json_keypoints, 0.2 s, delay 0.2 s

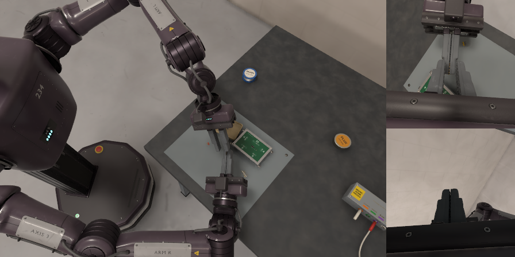R 632 11 122, -4 100 8, -91 0 -43, 0. L 611 15 166, 36 -50 -79, -91 0 -42, 16. Camera 594 -269 859, -10 43 -90, 99 15 -3
{"right": {"points": [636.5, -108.9, 112.3, 641.5, 10.6, 126.5, 623.0, 10.7, 117.8]}, "left": {"points": [566.9, 74.6, 260.3, 594.3, 14.5, 158.5, 626.9, 14.5, 173.7]}}

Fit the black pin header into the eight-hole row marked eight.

{"right": {"points": [636.5, -108.6, 112.3, 641.3, 10.9, 126.6, 623.0, 10.9, 118.1]}, "left": {"points": [570.6, 72.9, 253.6, 598.0, 12.8, 151.7, 630.5, 12.8, 166.8]}}
